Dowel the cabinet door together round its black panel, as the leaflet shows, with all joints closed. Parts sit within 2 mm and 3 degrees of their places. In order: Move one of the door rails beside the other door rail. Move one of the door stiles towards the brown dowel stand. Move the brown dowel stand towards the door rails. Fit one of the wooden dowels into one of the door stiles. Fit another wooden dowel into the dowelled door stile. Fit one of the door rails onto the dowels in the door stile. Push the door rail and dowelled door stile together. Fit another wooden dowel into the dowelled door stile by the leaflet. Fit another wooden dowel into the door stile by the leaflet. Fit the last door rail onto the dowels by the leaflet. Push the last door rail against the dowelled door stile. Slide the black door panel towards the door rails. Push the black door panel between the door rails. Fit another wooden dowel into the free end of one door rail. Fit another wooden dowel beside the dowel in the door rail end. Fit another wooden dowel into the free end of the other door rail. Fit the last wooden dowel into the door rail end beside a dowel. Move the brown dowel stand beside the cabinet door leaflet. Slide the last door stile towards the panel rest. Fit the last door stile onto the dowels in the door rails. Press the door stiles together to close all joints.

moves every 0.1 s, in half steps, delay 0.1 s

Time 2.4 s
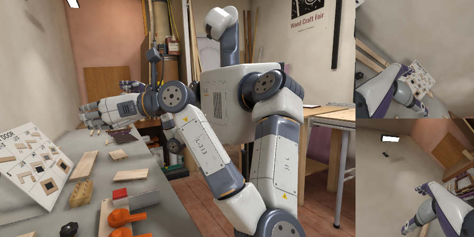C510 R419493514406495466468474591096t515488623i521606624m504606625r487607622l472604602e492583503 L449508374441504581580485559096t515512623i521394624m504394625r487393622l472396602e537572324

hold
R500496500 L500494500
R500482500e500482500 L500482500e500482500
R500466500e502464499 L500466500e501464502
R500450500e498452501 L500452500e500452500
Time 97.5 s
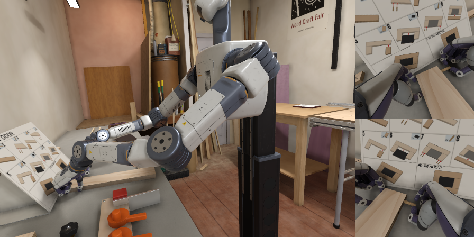C510 R378595439513583445403500477006t517532606i518562608m506543572r490541564l479540557e465544514 L389592411493594534598500520018t516476625i515429625m506457574r490460566l478461559e491540363

R498470511r500500502 L501500497
R497452517m500500501l500499501e495480528
R497440517e491476530
R491442523507498503500
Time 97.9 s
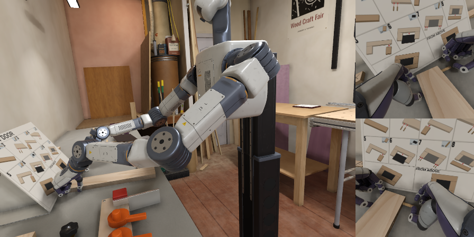C510 R378588441513583446403500477006t517532606i518562608m507543574r490540566l478539559e465541519 L389592410493594534598500521018t516477625i515429625m506457574r490460566l478461559e491540363

R484454533518496509500 Lt499501499
R479464543529492514500
R476470550533492516500
R475474553536490517500
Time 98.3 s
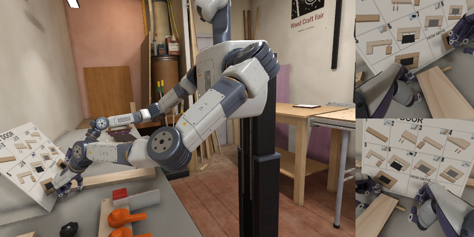C510 R375579449509590458404497473006t517532606i518562608m507543574r490540566l478539559e462535523 L389592410493594534598500520019t515477624i515429625m506457574r490460566l478461559e491540363

R475480553536490517500 Li500501500
R473482552534490518500 Lt501495500i501505499m500500499r500500499
R476490550533492516500 Lt501491499i501510498m500500497r500500497l501500497
R475494553534492518500 Lt500499500i500501500m500499500r500499500l501500500
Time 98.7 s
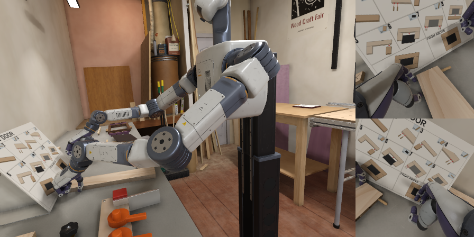C510 R369575461499598481406492465006t517532606i518562608m507543574r490540566l478539559e460530526 L389592410493594534598500520016t515475624i516432625m506457574r490460566l478461559e491540363

R477498552536492517500 Lt500503501i499496501m500500501r500500501l500500501
R475498553536490517500 Li499494501
R474500551536490517500
R474502551534492518500 Lt500501500
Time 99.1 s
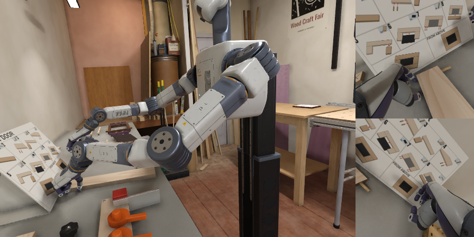C510 R364575473488599506410491458006t517532606i518562608m507543574r490540566l478539559e459527528 L389592410493594534598500520017t515476624i515431625m507457574r490460566l478461560e491540363

R475502553534492518500 Lt500501500
R478502553534492518500
R477504552534490518500e501488512
R475506553534490518500
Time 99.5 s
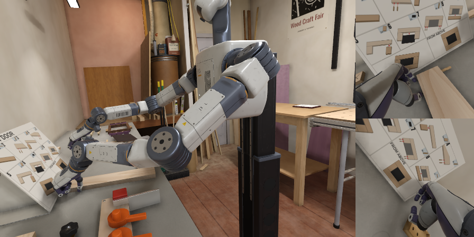C510 R358575484474593528414491450006t517532606i518562608m507543574r490540566l478539559e459525530 L389592410493594534598500520018t515476624i515430625m507457574r490460566l478461560e491540363

R475506553536492517500
R475508553536492517500
R475510553534492518500
R475512553534490518500
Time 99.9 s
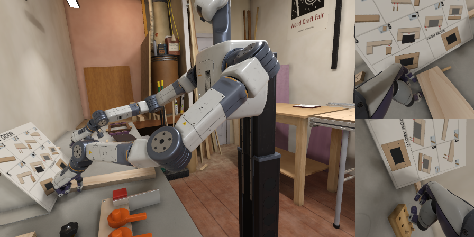C510 R353576496462579547418494443006t517532606i518562608m507543574r490540566l478539559e460525530 L389592410493594534598500520018t515477624i515430625m507457574r490460566l478461560e491540363

R476514554534490518500
R479512548530492516500
R484510537523494513500
R488506522516496509500
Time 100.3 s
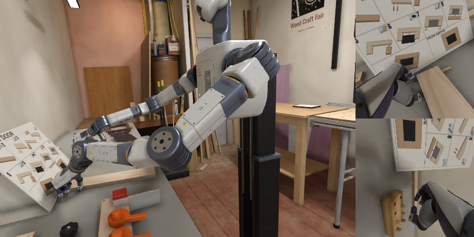C510 R348578507450562560422499437006t517532606i518562608m507543574r490540566l478539559e461526531 L389592410493594534598500520018t515477624i515430625m507457574r490460566l478461560e491540363

R495504511
hold
hold
hold
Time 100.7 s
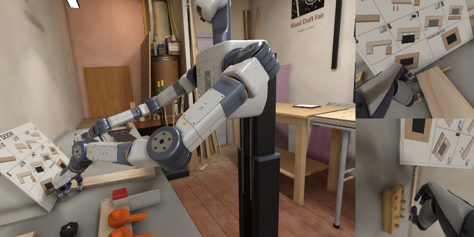C510 R347578509448558563423500436006t517532606i518562608m507543574r490540566l478539559e461527530 L389592410493594534598500520018t515477624i515430625m507457574r490460566l478461560e491540363

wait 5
R500514500502500499500
R500526500
R499534498
R500530500
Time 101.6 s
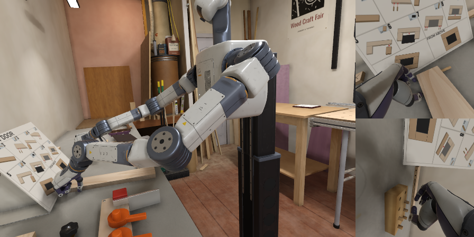C510 R347582509448557563423500436006t517532606i518562608m507543574r490540566l478539559e461529528 L389592410493594534598500520018t515477624i515430625m507457574r490460566l478461560e491540363

R502524499
R500516500
hold
hold
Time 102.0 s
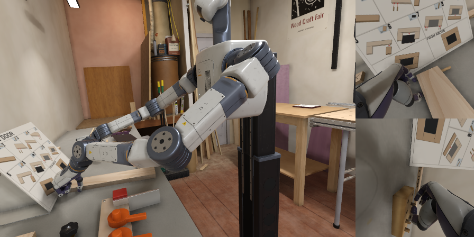C510 R347586509448557563423500436006t517532606i518562608m507543574r490540566l478539559e461530527 L389592410493594534598500520018t515477624i515430625m507457574r490460566l478461560e491540363

R500500500
Rt500505500i500495500
hold
Ri500495500
Ri501495500
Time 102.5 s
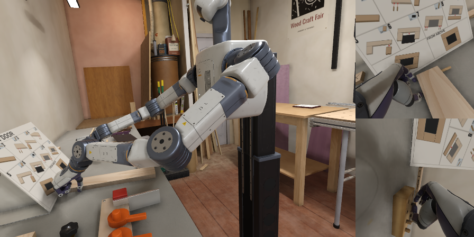C510 R347586509448557563423500436000t517536606i518557608m507543574r490540566l478539559e461530527 L389592410493594534598500520018t515477624i515430625m507457574r490460566l478461560e491540363

Ri501495500
Rt501496500i501495499
Rt501499499i500499498m500500499r500500499
Rt501502498i500498498m500500497r500500497l501501498
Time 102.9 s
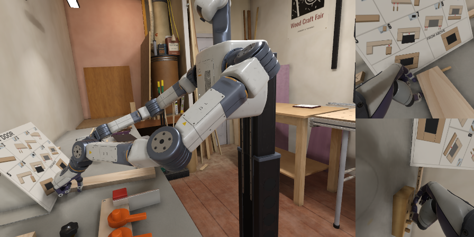C510 R347586509448557563423500436000t518534606i519553607m507543574r490540566l478539559e461530527 L389592410493594534598500520018t515477624i515430625m507457574r490460566l478461560e491540363

R500492500i500499498
R500476500t500504499i501497499m500500497r500500497l501500497
R500460500m500500497r500500497l500500498
R500454500m500500497r500500497l500500498
